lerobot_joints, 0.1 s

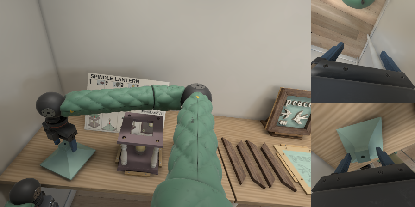R joints 86 27 -94 121 -97 87 -58, 573 47 957, 0 0 -100, -47 -88 0, 75. L joints -15 0 -12 130 -4 -115 10, 428 151 677, 0 0 -100, 0 100 0, 110. Torso joints 693. Camera 108 -199 1528, 79 -17 -59, -13 -98 12
{"right_j1.pos": 85.8, "right_j2.pos": 26.6, "right_j3.pos": -94.4, "right_j4.pos": 120.9, "right_j5.pos": -96.9, "right_j6.pos": 86.7, "right_j7.pos": -57.5, "right_grip.pos": 69, "left_j1.pos": -15.4, "left_j2.pos": -0.3, "left_j3.pos": -11.7, "left_j4.pos": 129.9, "left_j5.pos": -3.9, "left_j6.pos": -114.6, "left_j7.pos": 9.6, "left_grip.pos": 100, "t1.pos": 693.3}

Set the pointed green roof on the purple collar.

{"right_j1.pos": 85.7, "right_j2.pos": 26.6, "right_j3.pos": -94.4, "right_j4.pos": 120.9, "right_j5.pos": -96.9, "right_j6.pos": 86.7, "right_j7.pos": -57.6, "right_grip.pos": 32, "left_j1.pos": -15.4, "left_j2.pos": -0.3, "left_j3.pos": -11.7, "left_j4.pos": 129.9, "left_j5.pos": -3.9, "left_j6.pos": -114.6, "left_j7.pos": 9.6, "left_grip.pos": 100, "t1.pos": 693.3}
